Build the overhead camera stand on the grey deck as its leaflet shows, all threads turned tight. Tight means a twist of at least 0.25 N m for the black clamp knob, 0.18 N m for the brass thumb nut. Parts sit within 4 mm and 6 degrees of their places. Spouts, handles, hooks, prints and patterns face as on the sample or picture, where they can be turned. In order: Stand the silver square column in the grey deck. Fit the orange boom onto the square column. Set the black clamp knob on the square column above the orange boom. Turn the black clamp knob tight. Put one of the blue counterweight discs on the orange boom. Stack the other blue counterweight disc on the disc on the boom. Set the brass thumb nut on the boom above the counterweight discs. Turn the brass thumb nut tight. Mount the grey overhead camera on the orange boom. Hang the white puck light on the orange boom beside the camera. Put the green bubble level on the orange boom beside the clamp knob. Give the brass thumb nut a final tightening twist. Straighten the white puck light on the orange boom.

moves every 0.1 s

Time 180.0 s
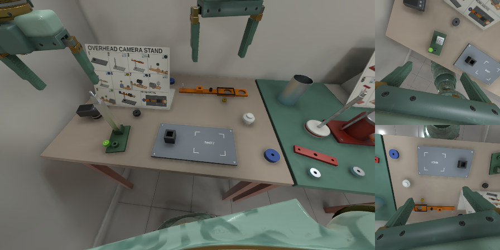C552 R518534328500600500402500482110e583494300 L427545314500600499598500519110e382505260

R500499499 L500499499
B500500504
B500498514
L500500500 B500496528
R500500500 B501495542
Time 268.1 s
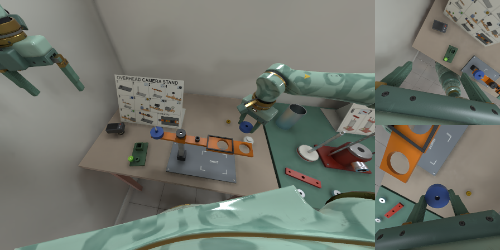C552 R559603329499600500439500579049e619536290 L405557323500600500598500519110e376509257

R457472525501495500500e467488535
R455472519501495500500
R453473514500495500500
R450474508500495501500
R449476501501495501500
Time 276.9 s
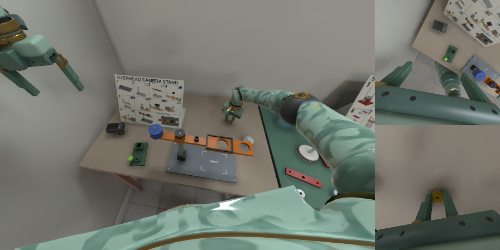C552 R563652374500600500419500558025e580563312 L405557323500600500598500519110e376509257

hold
hold
R500491499
R498481498
R492470494
R483462489
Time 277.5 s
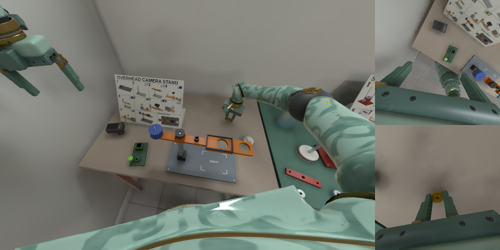C552 R562645373500600501419500558025e585558312 L405557323500600500598500519110e376509257

R473459484
R467462481
R463464480499499500500
R461466479499498500500
R461467478499496500500
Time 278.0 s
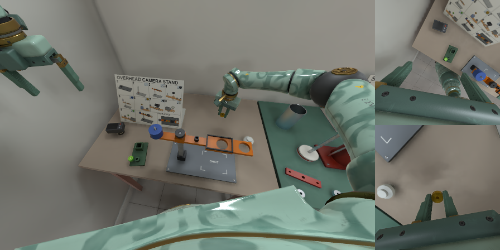C552 R544625363500600501418500557025e590545312 L405557323500600500598500519110e376509257

R460468478499496501500
R459468478499496501500
R459469478500495500500
R459469477500495500500
R460469477499495500500
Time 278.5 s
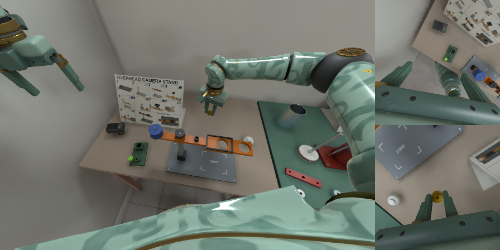C552 R523608352500600501413500550025e584536315 L405557323500600500598500519110e376509257

R460470477499495500500
R459471476500495500500
R458474475500494500500e474490505
R457478475500494501500
R455483473500495501500
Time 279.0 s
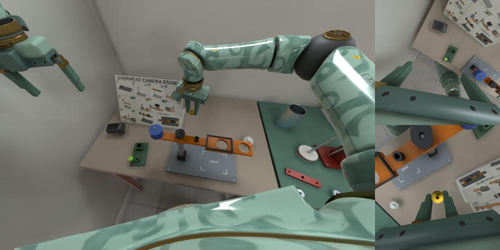C552 R501595339500600500409500541025e570530319 L405558323500600500598500519110e376509257

R454486472500495500500
R454489472500495500500
R455491472500496500500
R457493473500497501500
R461494475500497501500
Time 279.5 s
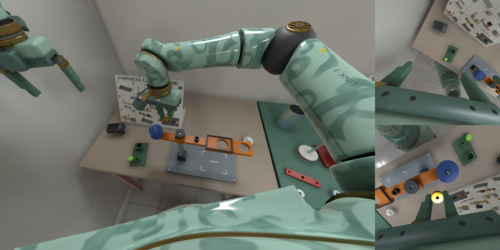C552 R476589324500600500406500534025e549527319 L405558323500600500598500519110e376509257

R470496481
R481498488500499501500
R491499494
R498499498500499500500
hold
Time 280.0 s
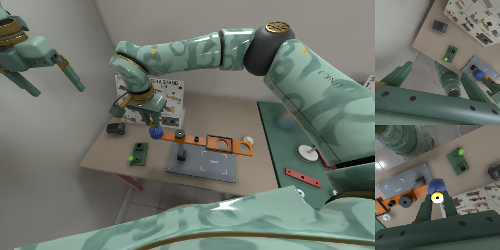C552 R467588318500600500405499531025e540526317 L405558323500600500598500519110e376509257

R501500500500500500500
hold
R501504500
R502507500
R501508500
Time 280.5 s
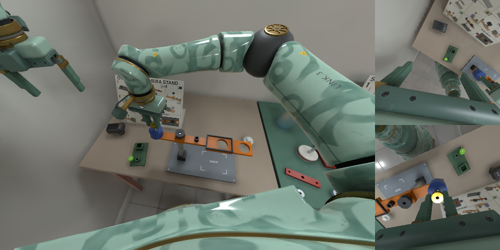C552 R467590318500600500405500531025e540527317 L405558323500600500598500519110e376509257

R500506500
R500506500
R500505500
hold
R501500499
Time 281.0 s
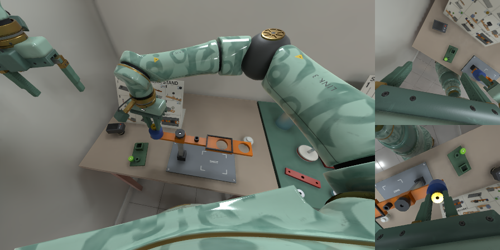C552 R467593318500600500405500531025e540529317 L405558323500600500598500519110e376509257

hold
hold
R500501500
R500503500
R500503500
R501503499500503500500
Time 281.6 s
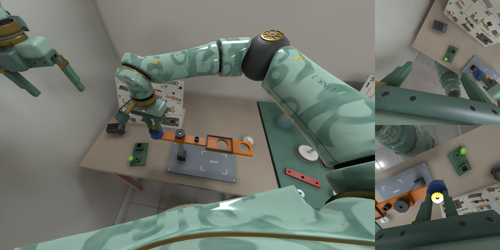C552 R467594318499600500405499531025e540530317 L405558323500600500598500519110e376509257

R500501499500521500500e502509501
R500501499500541500500
R501501500500551500500
R501501500500554500500
R501501499500553500500
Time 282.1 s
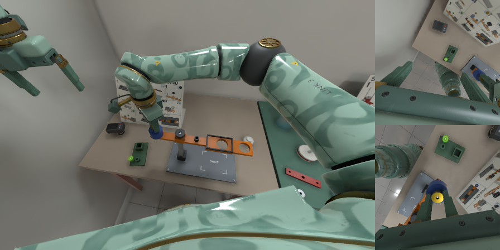C552 R467594318500600500446500584025e540534318 L405557323500600500598500519110e376509257

R501501499501554500500
R501501499501553500500e501514500
R501501500500553500500
R500501500500553500500
R500501500500554500500
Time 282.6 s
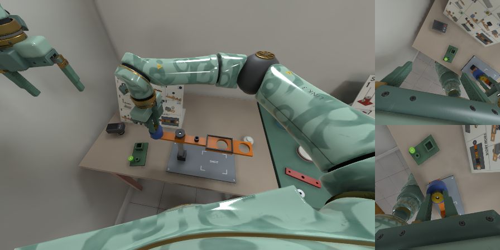C552 R467594318500600500540500592025e540540318 L405557323500600500598500519110e376509257

R501501499501553500500
R501501499501553500500e500515499
R501501499500553500500
R501501499500554500500
R501501499500554500500
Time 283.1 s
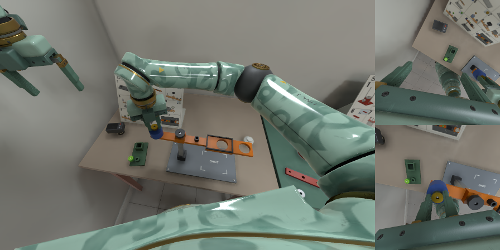C552 R467594318499600500598501519025e540546317 L405557323500600500598500519110e376509257

R500501499500554500500e499508498
R500502499500553500500e499502499
R501501499500553500500e500500500
R501501499500552500500e501501500
R501501499500553500500e500501500
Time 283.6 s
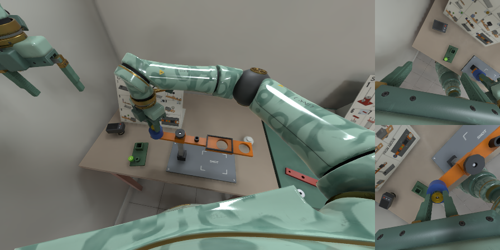C552 R467594318499600501570501429025e540548317 L405557323500600500598500519110e376509257

R501502499500552500500e500501500
R501502499500552500500
R501502499500553500500
R501502499500552500500
R501501499500544500500
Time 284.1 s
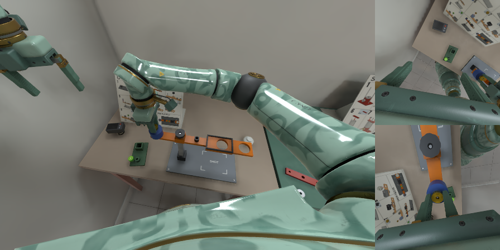C552 R467594318499600501481501402025e539551316 L405557323500600500598500519110e376509257

R500501499500534500500
R500501499500519500500
R501501499500507500500
R501501499
hold
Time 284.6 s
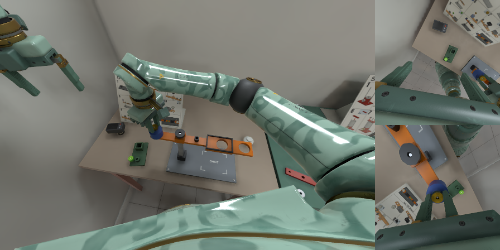C552 R467594318499600501451500413025e539554315 L405557323500600500598500519110e376509257

R501501499500499500516
hold
hold
R500500500
R500500500500496500500
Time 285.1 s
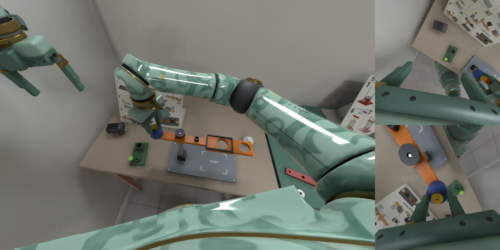C552 R467594318500600501451500413041e539554315 L405557323500600500598500519110e376509257

R500500499500478500500
R500499500500458500500
R500499500500449500500
R501499500500448500500
R501499499500447500500
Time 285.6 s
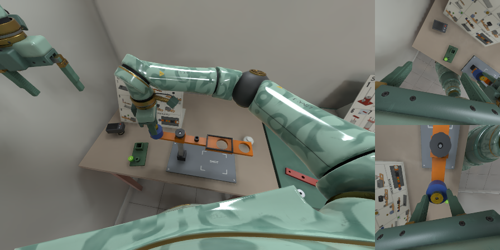C552 R467594318499600501520501402041e540548317 L405557323500600500598500519110e376509257

R501499499500446500500
R500499500500446499500
R500499500500447499500
R500500500500447500500
R501500500500447500500
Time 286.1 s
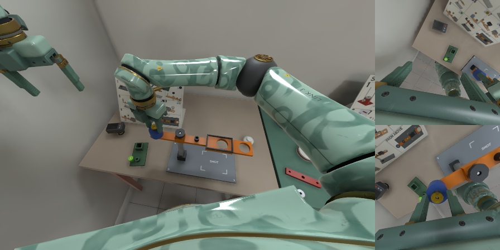C552 R467594318500600500593501463041e540540318 L405557323500600500598500519110e376509257

R501499500500446500500
R501499499500446500500
R500499499500447500500
R500499500500447500500e501493500
R500500500500447500500
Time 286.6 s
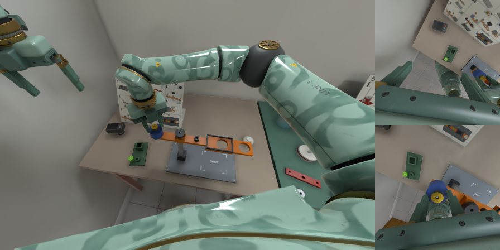C552 R467594318499600501582500558041e540534318 L405557323500600500598500519110e376509257

R500499500500446500500
R500499500500446500500
R500499500500447500500
R501500500500447500500
R501499500500446500500
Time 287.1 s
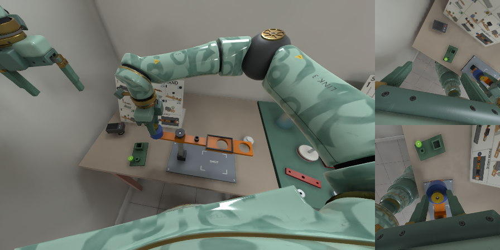C552 R467594318499600501496499600041e540529317 L405557323500600500598500519110e376509257

R500499499500447500500
R500499499500447500500
R500500499500446500500
R500500499500446500500
R500499500500446500500
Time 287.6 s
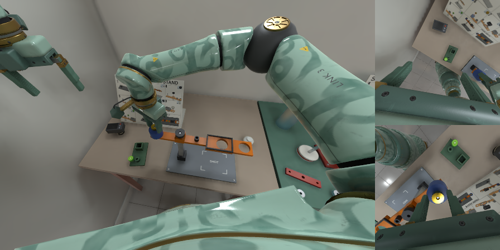C552 R467594318499600500414499551041e539524316 L405557323500600500598500519110e376509257

R500499500500446500500
R500499500500447500500e499497499
R501499499500447500500
R501500499501446500500
R500500500501448500500
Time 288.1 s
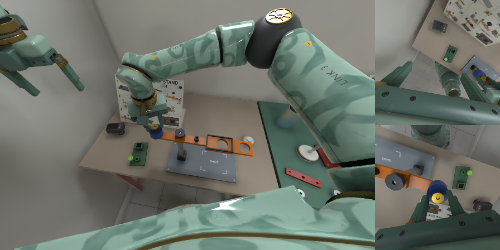C552 R467594318499600501410499456041e539521316 L405557323500600500598500519110e376509257

R500499499500456499500
R500499499500466499500
R500499500500480500500
R501500500
hold
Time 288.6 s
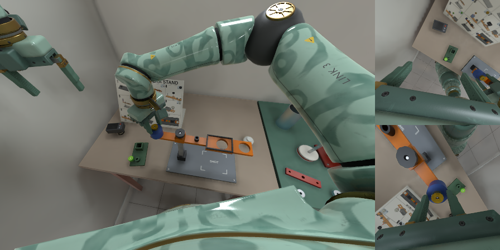C552 R467594318499600500444500417041e538520315 L405557323500600500598500519110e376509257

hold
R500499499500500500460
hold
hold
hold
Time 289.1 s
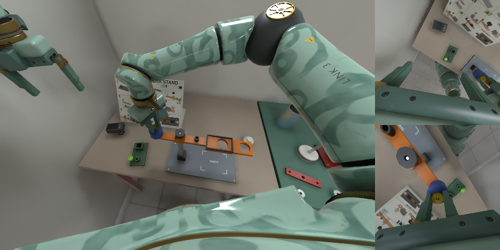C552 R467594318499600500444500417025e538520315 L405557323500600500598500519110e376509257

R500500500500504500500
R500500500500522500500
R500500499500542500500
R500500499500551500500
R500500500500552500500e501507502
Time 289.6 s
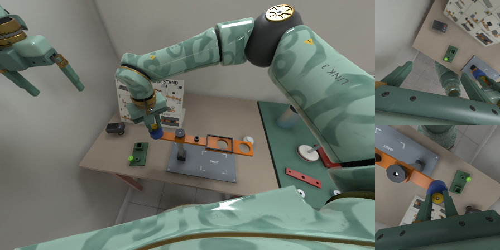C552 R467594318499600500411500455025e538521316 L405557323500600500598500519110e376509257

R500500500500553500500
R500500500500553500500
R500500499500553500500
R500500499500553500500
R500500500500553500500
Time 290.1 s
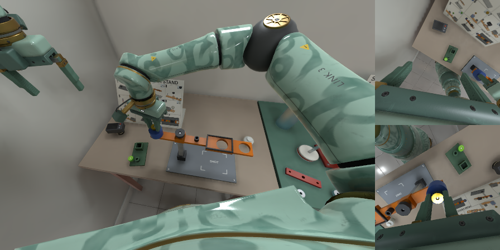C552 R467594318500600501413499549025e538524316 L405557323500600500598500519110e376509257

R500500500500553501500e504509502
R500500500500553501500
R500500500500553500500
R500500499500553500500
R500500499500552500500
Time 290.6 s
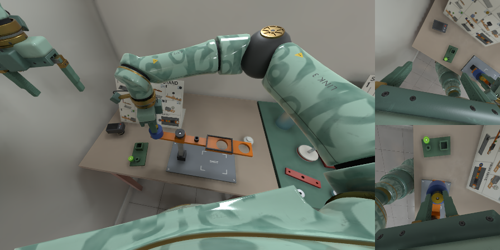C552 R467594318500600500493500600025e539528317 L405557323500600500598500519110e376509257

R501500499500553500500e503513502
R501500500500553501500
R500500500500553501500
R500501500500553500500
R500501499500553500500
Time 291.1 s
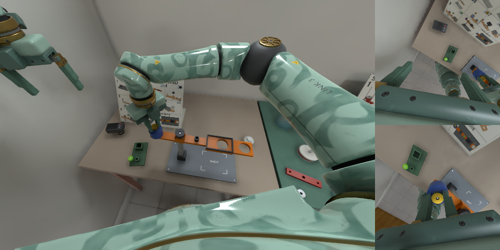C552 R467593318499600500579500562025e540533317 L405556323500600500598500519110e376509257

R501500499500553500500
R501500499500553500500
R501500499500553501500
R501500499500553500500
R500501499500553500500e499516498
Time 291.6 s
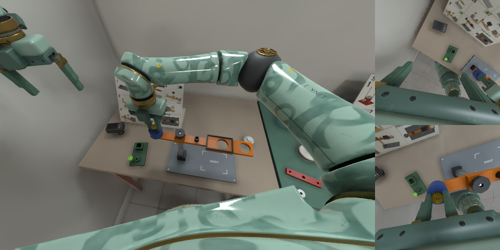C552 R467593318499600501595501469025e540538318 L405556323500600500598500519110e376509257

R500501499500553500500
R500500499500553501500
R500500499500552501500
R500501499500553501500
R500501499500554501500
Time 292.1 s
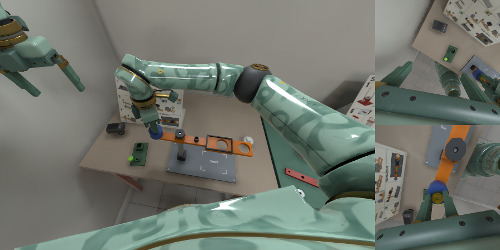C552 R467594318500600501527501404025e540547317 L405558323500600500598500519110e376509257

R500500499500552501500
R500500499500544501500
R500500499500534500500
R500500499500519500500
hold
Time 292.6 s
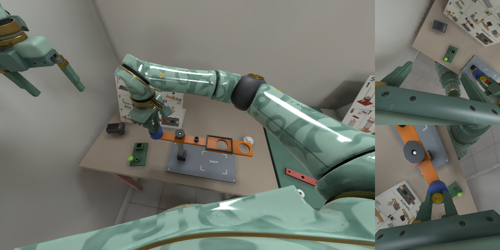C552 R467595318500600501458500409025e539552316 L405558323500600500598500519110e376509257

hold
R500500500
hold
R500500499500500500516
R500500499
hold
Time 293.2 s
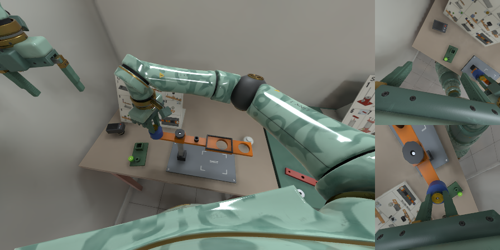C552 R467595318500600500457500410025e539552316 L405558323500600500598500519110e376509257

hold
hold
hold
R500500500500488500500
R501500500500467500500
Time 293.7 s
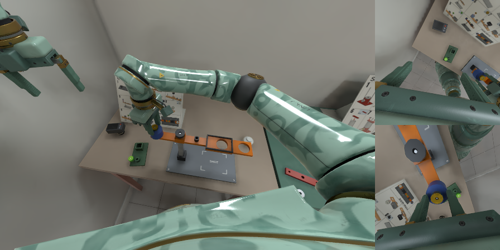C552 R467595318500600500470500405041e539551316 L405558323500600500598500519110e376509257

R501499500500453500500
R501499500500448500500e502489503
R500499501500448500500
R500500501500447500500
R500500500500447500500
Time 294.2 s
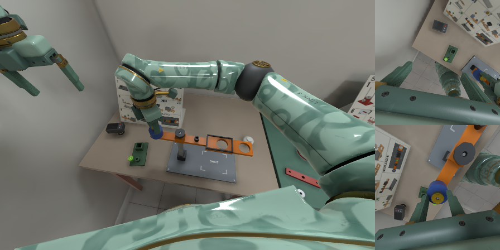C552 R467594319499600500561501421041e540544317 L405557323500600500598500519110e376509257

R500499500500448500500
R500499500500448500500
R500499500500447500500
R500499500500446500500
R500499500500446500500
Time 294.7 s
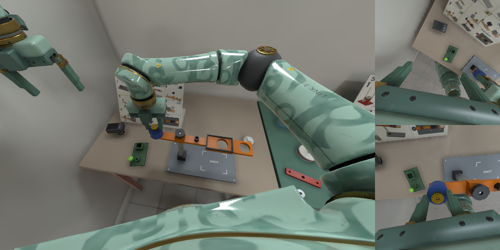C552 R467594319499600500600500508041e540537318 L405557323500600500598500519110e376509257

R500500500500448500500e500493500
R499500499500448500500
R500500499500448500500
R500499499500447500500
R500499499500447500500
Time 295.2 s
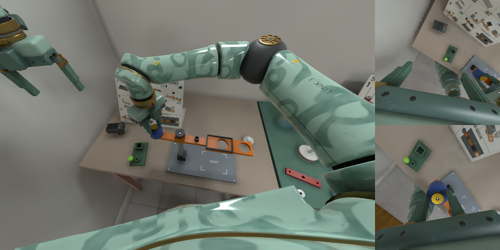C552 R467594318500600500550500587041e540532317 L405557323500600500598500519110e376509257

R500499499500447500500
R500500499500448500500
R500499499500447500500
R500499499500447500500
R500499499500447500500
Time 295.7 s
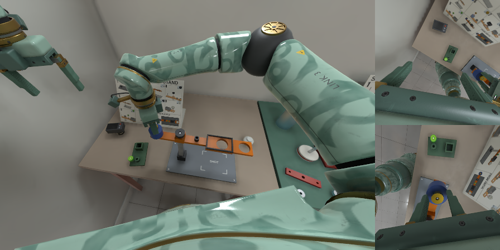C552 R467594318499600501456499590041e539526317 L405557323500600500598500519110e376509257

R500500499500447500500
R501500500500447500500
R501499499500447500500e501498500
R501499499500448500500
R501499500500448500500
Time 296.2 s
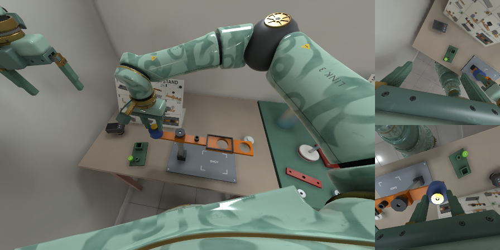C552 R467593318499600500401499513041e539523316 L405556323500600500598500519110e376509257

R501499500500447500500
R501500499500447499500
R501500499500447499500
R501500500500452500500
R501499500500460500500
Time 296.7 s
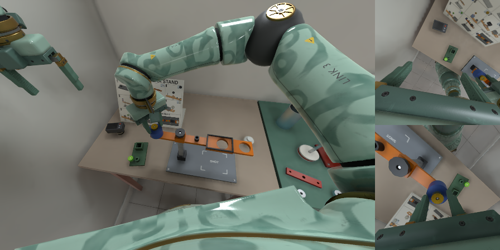C552 R467594318499600500430500428041e538520315 L405556323500600500598500519110e377509257

R501499500500473500500
R500500500500488500500
R500500500
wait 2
R500499499500500500460
hold
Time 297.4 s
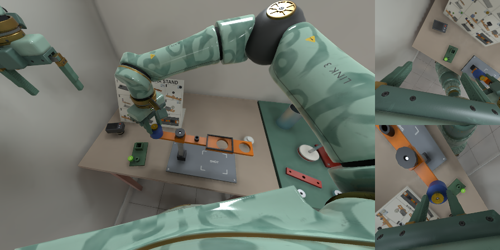C552 R467593318499600500444500417041e538519315 L405556323500600500598500519110e376509257

hold
hold
hold
hold
hold
hold
